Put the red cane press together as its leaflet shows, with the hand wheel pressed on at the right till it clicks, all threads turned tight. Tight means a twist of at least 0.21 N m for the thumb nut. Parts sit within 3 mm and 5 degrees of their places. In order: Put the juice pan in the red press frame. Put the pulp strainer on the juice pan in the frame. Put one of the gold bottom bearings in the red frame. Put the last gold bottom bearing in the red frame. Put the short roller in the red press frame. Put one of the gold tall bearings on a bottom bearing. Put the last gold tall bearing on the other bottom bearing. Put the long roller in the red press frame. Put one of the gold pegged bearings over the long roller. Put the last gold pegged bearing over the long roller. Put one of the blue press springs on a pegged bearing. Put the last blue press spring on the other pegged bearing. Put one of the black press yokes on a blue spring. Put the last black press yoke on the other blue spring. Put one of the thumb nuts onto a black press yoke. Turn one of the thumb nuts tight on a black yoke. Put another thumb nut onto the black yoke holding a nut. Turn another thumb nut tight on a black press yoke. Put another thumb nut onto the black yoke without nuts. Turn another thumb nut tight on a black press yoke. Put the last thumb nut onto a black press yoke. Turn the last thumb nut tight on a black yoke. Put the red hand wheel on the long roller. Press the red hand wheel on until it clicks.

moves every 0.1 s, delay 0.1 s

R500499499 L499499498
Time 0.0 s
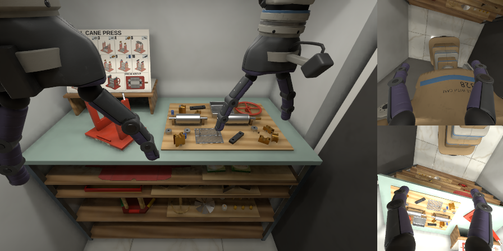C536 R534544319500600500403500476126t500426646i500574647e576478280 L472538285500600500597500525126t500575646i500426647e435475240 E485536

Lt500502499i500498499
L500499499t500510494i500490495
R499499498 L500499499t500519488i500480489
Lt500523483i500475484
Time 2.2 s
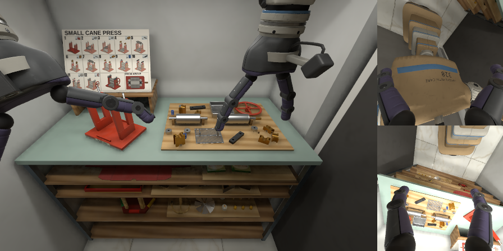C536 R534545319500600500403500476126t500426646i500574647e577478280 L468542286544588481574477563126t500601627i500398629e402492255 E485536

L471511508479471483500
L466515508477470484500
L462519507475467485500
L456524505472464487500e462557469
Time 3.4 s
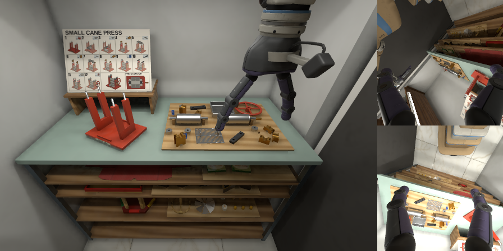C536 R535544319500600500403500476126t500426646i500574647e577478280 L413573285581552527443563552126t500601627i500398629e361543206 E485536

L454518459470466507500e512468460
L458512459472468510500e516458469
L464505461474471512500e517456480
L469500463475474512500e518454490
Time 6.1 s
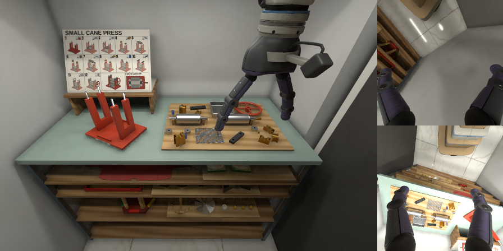C536 R535544319500600500403500476126t500426646i500574647e577478281 L366579244500600500449500414126t500601627i500398629e385491194 E485536

B503500484
B504500477
B505500470
B506500464
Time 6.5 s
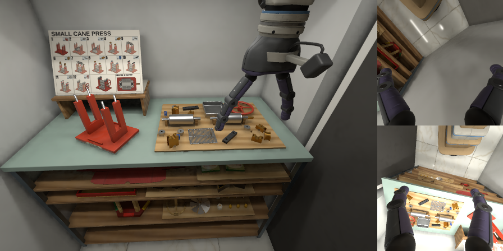C536 R535544319500600500403500476126t500426646i500574647e576478281 L366579244500600500449500414126t500601627i500398629e385491192 E485536

B507500459
B508500453
B510500447
B511500442
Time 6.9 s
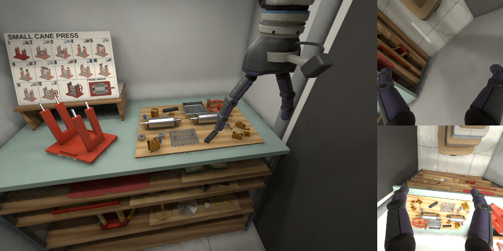C536 R535544319500600500403500476126t500426646i500574647e576478282 L366579244500600500449500414126t500601627i500398629e386491191 E485536

B511500436
B512500434
R502498498 B513500429
B513499426
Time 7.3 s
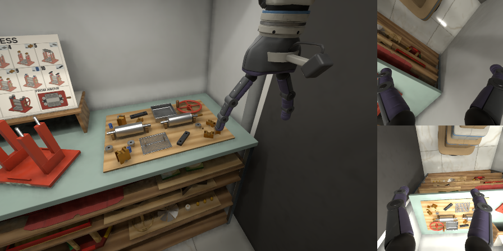C536 R535544319500600500403500476126t500426646i500574647e577478281 L366579244500600500449500414126t500601627i500398629e385491194 E485536

B514499421
B515500418
B515500419
B515499417
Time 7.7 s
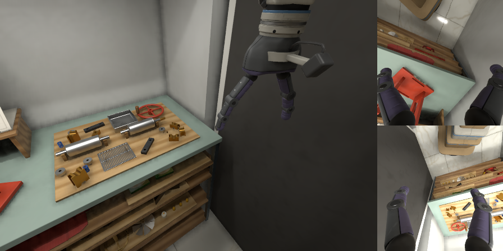C536 R535544319500600500403500476126t500426646i500574647e577478280 L366579244500600500449500414126t500601627i500398629e385491194 E485536

B515499415
B515500417
B515500416
B515499417
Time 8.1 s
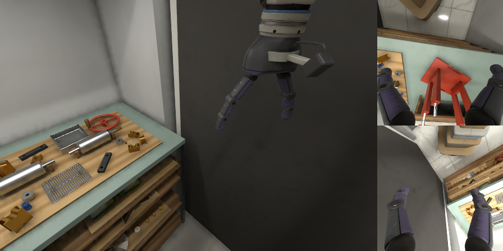C536 R535544319500600500403500476126t500426646i500574647e577478280 L366579244500600500449500414126t500601627i500398629e385491194 E485536

B515499419
B514499419
B513500422
B513500427
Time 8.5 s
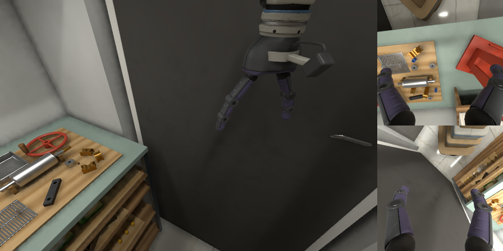C536 R535544319500600500403500476126t500426646i500574647e576478282 L366579244500600500449500414126t500601627i500398629e386491190 E485536

B513500429
B512500433
B511499438
B511499443
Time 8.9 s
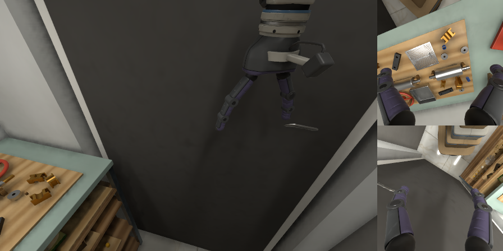C536 R535544319500600500403500476126t500426646i500574647e576478281 L366579244500600500449500414126t500601627i500398629e386491190 E485536

B510500448
B508500453
B507500460
B506500466
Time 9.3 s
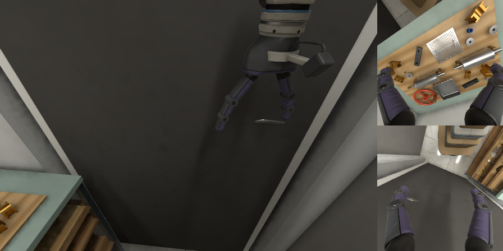C536 R535544319500600500403500476126t500426646i500574647e576478281 L366579244500600500449500414126t500601627i500398629e386491191 E485536

B505500471
B504500478
B503500485
B501500492
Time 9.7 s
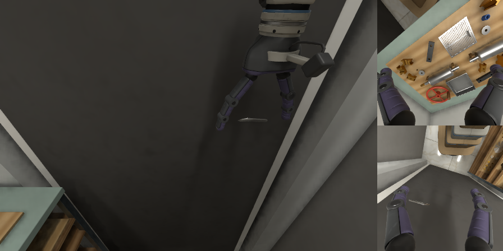C536 R535544319500600500403500476126t500426646i500574647e577478281 L366579244500600500449500414126t500601627i500398629e385491193 E485536

hold
hold
hold
hold
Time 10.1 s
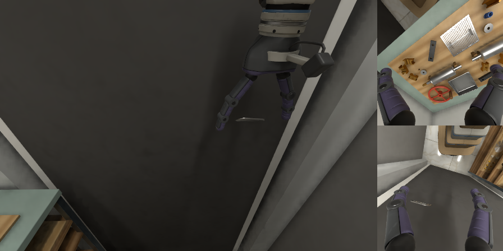C536 R535544319500600500403500476126t500426646i500574647e577478280 L366579244500600500449500414126t500601627i500398629e385491194 E485536

L493498498500491500500t500489510i500512507e492507501
L484497497499482500500t500488511i500513508e488511503
L477498498499475499500t500488510i500513508e489508509
L472499500499470498500t500488509i500511508e492504515
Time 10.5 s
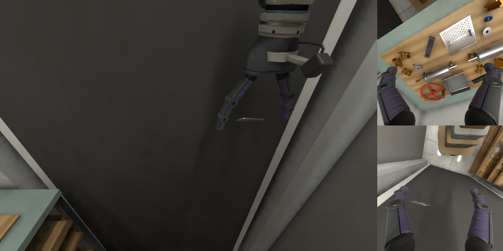C536 R535544319500600500403500476126t500426646i500574647e577478281 L361578244501600500465500406126t500591635i500408635e382493194 E485536

L470500500500467498500t500493504i500506504e493502517
L470500500500467498500t500494504i500505504
L470501500500468499500i500505502
L470502500501468499500t500490504i500516507
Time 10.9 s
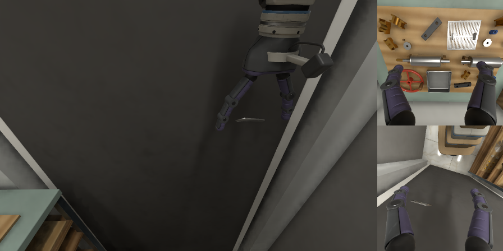C536 R535544319500600500403500476126t500426646i500574647e577478281 L348579244506600500514500401126t500582641i500416641e379495200 E485536

L471502500501468499500t500497501i500508503
L470503500501467499500t500489504i500519507
L471505500501468499500t500505498i500494498
L472507500502468499500
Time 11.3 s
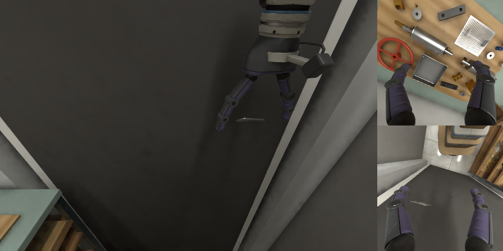C536 R535544319500600500403500476126t500426646i500574647e577478281 L334581245507600505559499419126t500574645i500430647e374501207 E485536

L472510500502467499500
L473511500502468500500
L474514500502467500500
L476515500503468500500
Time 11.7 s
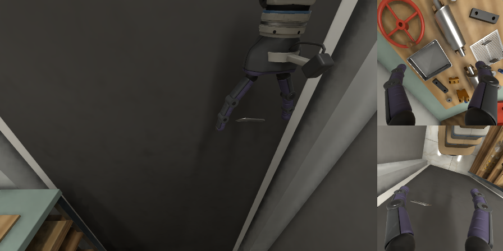C536 R535544319500600500403500476126t500426646i500574647e577478280 L322586245506599510590499457126t500581642i500420643e369508213 E485536

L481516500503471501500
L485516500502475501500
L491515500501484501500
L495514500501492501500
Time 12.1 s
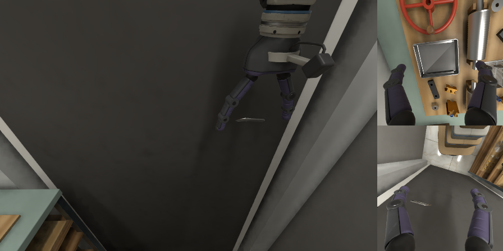C536 R535544319500600500403500476126t500426646i500574647e578478280 L313594245501599515600499497126t500581642i500420643e366517215 E485536

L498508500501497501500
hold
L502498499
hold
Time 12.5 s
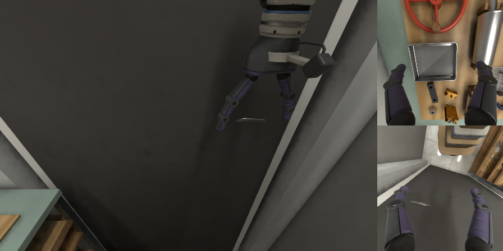C536 R535544319500600500403500476126t500426646i500574647e578478280 L312598246500599516600500502126t500581642i500420643e365520215 E485536

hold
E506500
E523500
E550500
